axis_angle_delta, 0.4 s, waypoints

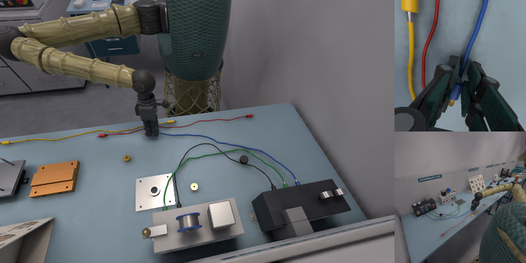R 543 -227 36, 24 -2 -97, 97 -6 24, 14. Base. Camera 1010 -97 692, -56 8 -82, 10 99 3

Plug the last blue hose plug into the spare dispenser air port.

position: 0.7 4.1 14.8; rotation: -0.14 -0.25 0.96 16.9; gripper: 0.0
base: 0.0 0.0 0.0
